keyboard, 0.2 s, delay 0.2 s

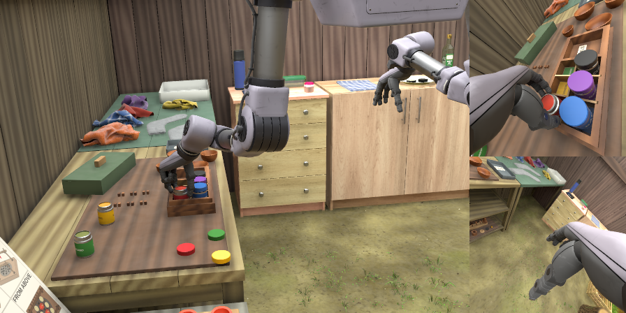R 480 356 1541, 0 100 0, -32 0 95, 96, tips 15 -12 123, 26 105 124, 5 106 125, -16 106 122, -40 102 103. L -182 524 1310, 0 100 1, 77 0 -64, 51, tips 15 -13 124, 23 -79 125, 5 -80 126, -11 -41 63, -27 -38 57. Base. Camera 600, -2 31 95, 100 5 0

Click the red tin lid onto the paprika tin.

L> d6 r15 s32 z4
